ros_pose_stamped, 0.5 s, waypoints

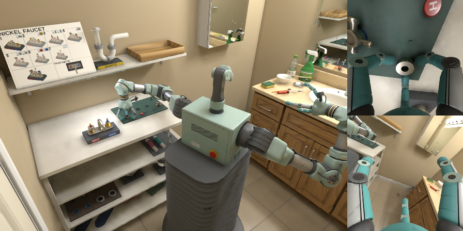R 398 -249 293, 29 95 -9, 95 -30 -4, 142, tips 0 -82 147, 71 41 147, -71 41 147. L -24 651 9, 0 0 -100, 43 -91 0, 46, tips 0 31 132, 27 -16 133, -27 -15 132. Base. Camera -793 -466 861, 63 56 -54, 66 -75 -1
right_pose: {position: {x: 0.3976, y: -0.2494, z: 0.2933}, orientation: {x: -0.601, y: -0.428, z: -0.535, w: 0.411}}
right_gripper: {position: 0.1421}
right_thumb: {thumb_x: 0.0000, thumb_y: -0.0818, thumb_z: 0.1467}
right_index: {index_x: 0.0707, index_y: 0.0408, index_z: 0.1467}
right_middle: {middle_x: -0.0707, middle_y: 0.0408, middle_z: 0.1467}
left_pose: {position: {x: -0.0237, y: 0.6506, z: 0.0092}, orientation: {x: 0.976, y: 0.218, z: 0.002, w: 0.001}}
left_gripper: {position: 0.0460}
left_thumb: {thumb_x: 0.0000, thumb_y: 0.0311, thumb_z: 0.1321}
left_index: {index_x: 0.0271, index_y: -0.0155, index_z: 0.1329}
left_middle: {middle_x: -0.0268, middle_y: -0.0151, middle_z: 0.1323}
base: {forward: 0.0000, left: 0.0000, turn_left: 0.000}

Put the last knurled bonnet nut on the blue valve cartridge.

right_pose: {position: {x: 0.3974, y: -0.2494, z: 0.2934}, orientation: {x: -0.601, y: -0.428, z: -0.535, w: 0.411}}
left_pose: {position: {x: -0.0239, y: 0.6509, z: 0.0088}, orientation: {x: 0.976, y: 0.218, z: 0.002, w: 0.003}}
left_gripper: {position: 0.0356}
left_thumb: {thumb_x: 0.0000, thumb_y: 0.0271, thumb_z: 0.1331}
left_index: {index_x: 0.0211, index_y: -0.0120, index_z: 0.1329}
left_middle: {middle_x: -0.0228, middle_y: -0.0131, middle_z: 0.1333}
